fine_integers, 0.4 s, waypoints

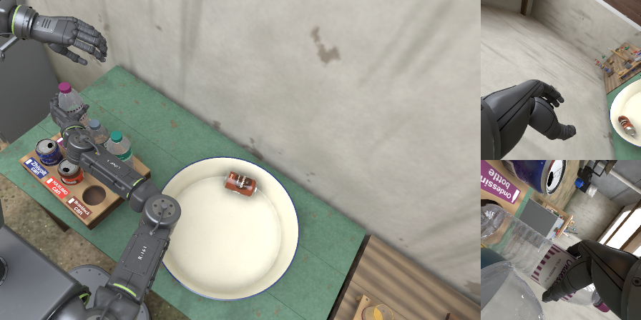R 488 325 217, 88 42 -21, -43 90 -3, 59, tips 13 1 106, 17 75 107, 4 71 106, -11 72 103, -24 74 92. L 473 152 541, 43 -45 -79, -27 77 -58, 45, tips 13 -10 104, 17 -69 105, 3 -68 105, -10 -68 102, -23 -70 92. Base. Camera 137 -333 1119, 49 14 -86, 54 -82 18
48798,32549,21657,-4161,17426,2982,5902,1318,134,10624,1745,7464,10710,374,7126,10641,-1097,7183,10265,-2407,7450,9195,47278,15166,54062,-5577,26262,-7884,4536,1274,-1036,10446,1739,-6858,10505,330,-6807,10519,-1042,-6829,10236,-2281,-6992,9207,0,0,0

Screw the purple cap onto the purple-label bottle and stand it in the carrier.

48744,32596,17276,-4153,17441,3006,4408,1046,2186,10707,1733,6876,10697,446,6191,10447,-996,6781,10264,-2281,7275,9283,47280,15167,54060,-5576,26258,-7890,4525,1306,-1057,10444,1735,-6871,10502,334,-6790,10516,-1038,-6829,10235,-2270,-6977,9207,-3,-14,-1
